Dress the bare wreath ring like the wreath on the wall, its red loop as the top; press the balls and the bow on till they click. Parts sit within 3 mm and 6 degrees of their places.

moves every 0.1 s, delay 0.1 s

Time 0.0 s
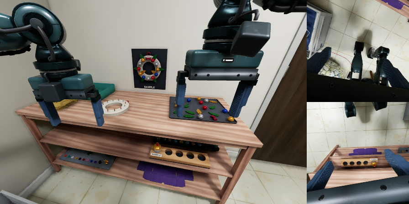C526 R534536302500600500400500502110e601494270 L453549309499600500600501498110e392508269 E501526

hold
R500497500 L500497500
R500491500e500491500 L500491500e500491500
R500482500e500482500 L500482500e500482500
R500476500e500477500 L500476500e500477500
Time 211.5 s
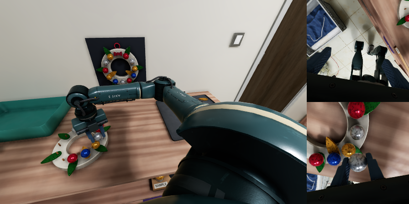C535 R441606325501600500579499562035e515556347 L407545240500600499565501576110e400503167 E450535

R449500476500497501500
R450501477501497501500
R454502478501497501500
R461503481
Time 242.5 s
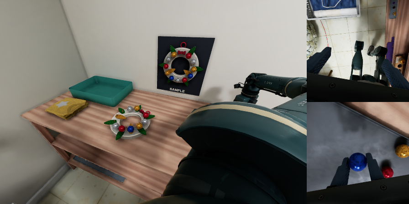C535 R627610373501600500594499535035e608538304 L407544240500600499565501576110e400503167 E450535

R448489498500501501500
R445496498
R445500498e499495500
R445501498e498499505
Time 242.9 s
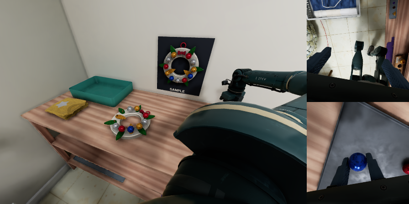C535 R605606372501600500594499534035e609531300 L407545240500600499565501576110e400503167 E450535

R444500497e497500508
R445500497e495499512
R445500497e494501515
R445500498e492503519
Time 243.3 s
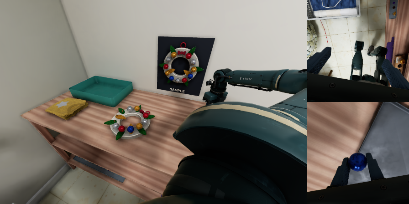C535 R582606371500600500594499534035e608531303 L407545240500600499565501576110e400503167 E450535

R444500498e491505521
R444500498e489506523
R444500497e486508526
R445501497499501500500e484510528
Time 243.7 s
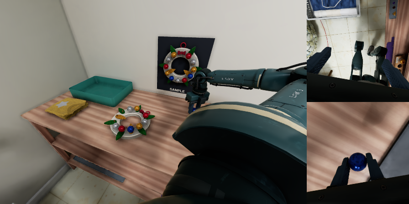C535 R559605370500600500594500534035e604532311 L407544240500600499565501576110e400503167 E450535

R445500498e481512530
R445500498e477515532
R445500497
R444500497
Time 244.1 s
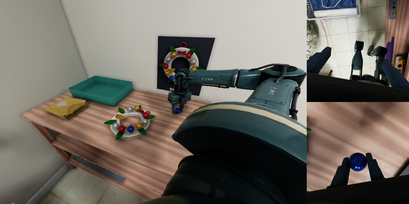C535 R535606369501600500594500533035e596537324 L407544240500600500565501576110e400503167 E450535

R445500497
R445500498
R445500498
R444500498
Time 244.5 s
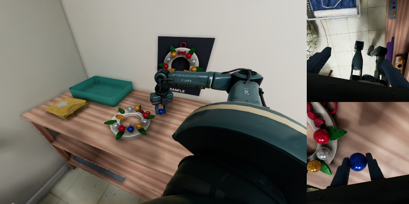C535 R512606368500600500594500533035e582545337 L407544240500600499565501576110e400503167 E450535

R444500497
R445500497e454511519
R445500497
R445499498
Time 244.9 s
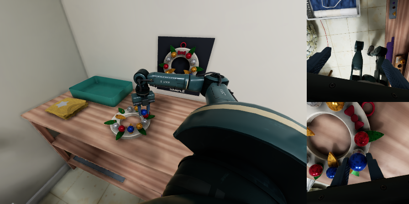C535 R489606367500600500594500533035e563552347 L407544240500600499565501576110e400503167 E450535

R445500497
R445500498
R446501497
R451502498
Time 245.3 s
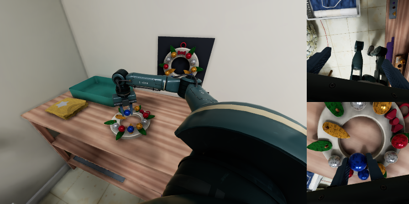C535 R465606366500600499594500533035e541555351 L407544240500600499565501576110e400503167 E450535

R458502498
R469504499
R479505499
R490504499
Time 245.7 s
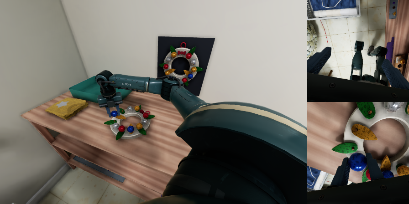C535 R449607365500600500594500533035e523557349 L407545240500600499565501576110e400503167 E450535

R497501500
R500500501500501500500
hold
hold
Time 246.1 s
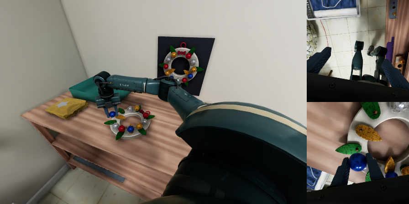C535 R448608365500600500595500532035e520557349 L407544240500600499565501576110e400503167 E450535

R500508502
R499517503
R499519502
R500515501
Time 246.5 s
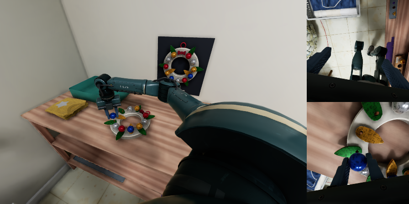C535 R447612366500600500595500532035e520558348 L407544240500600499565501576110e400503167 E450535

R500510500
R500508500
R500508500
R500509500
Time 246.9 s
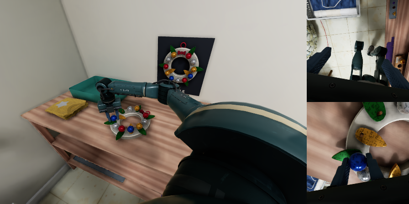C535 R447616366500600500595500532035e520560348 L407544240500600499565501576110e400503167 E450535

R500506500
R500502500
hold
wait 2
R500500500500500500510
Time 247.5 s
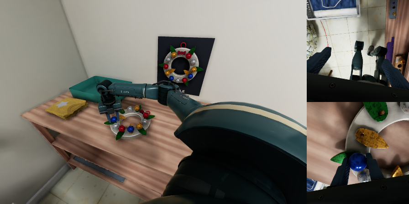C535 R447619366500600500595500532035e519561348 L407544240500600499565501576110e400503167 E450535

R500500500500500500508
hold
hold
R500498500
R500484500
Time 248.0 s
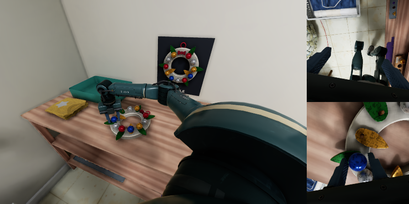C535 R447619366500600500595500532043e519561348 L407544240500600499565501576110e400503167 E450535

R500471500
R500476500
hold
hold
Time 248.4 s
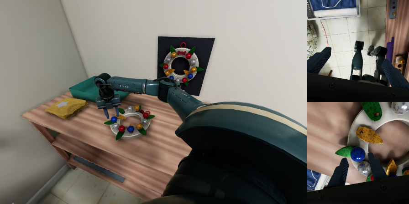C535 R447610366500600500595500532043e520558349 L407544240500600500565501576110e400503167 E450535

R500501500500500500460
R500500500500500500460
R500500500500500500460
R500500500500500500467
hold
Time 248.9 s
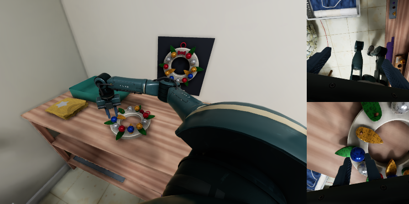C535 R447610366500600500595500532025e520558348 L407544240500600499565501576110e400503167 E450535

hold
hold
hold
R500501500
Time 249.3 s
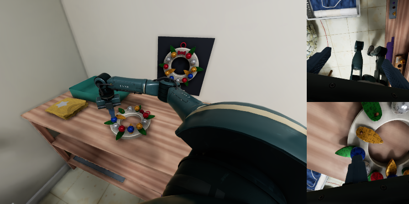C535 R447610366500600500595500532000e520558348 L407544240500600499565501576110e400503167 E450535

R500503500
R500505501
R500507500
R500510500
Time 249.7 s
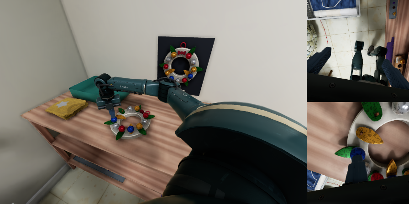C535 R447611366500600500595500532000e520558348 L407544240500600500565501576110e400503167 E450535

R500514500
R500517500
R501518500
hold
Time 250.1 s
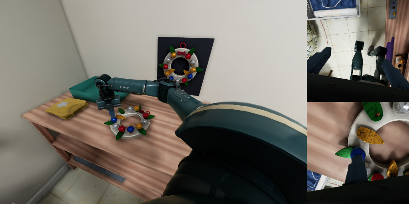C535 R447611367499600500595501532000e519559349 L407545240500600500565500576110e400503167 E450535

hold
R501506500
R501497500
R501495500
R501494500
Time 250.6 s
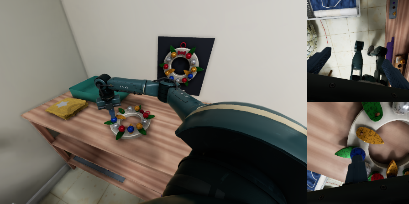C535 R447611366500600500595500532000e520558348 L407545240500600499565501576110e400503167 E450535

R506492500500501500500
R513489500500502500500
R528491499500503500500
R542496498500503500540
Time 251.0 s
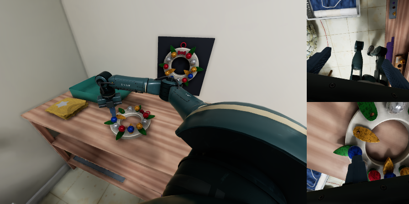C535 R450608366500600500595500531000e523557349 L407544240500600500565501576110e400503167 E450535

R553500498500504500540
R557501498500504500540
R558500498499504500533
R558500498499504500500
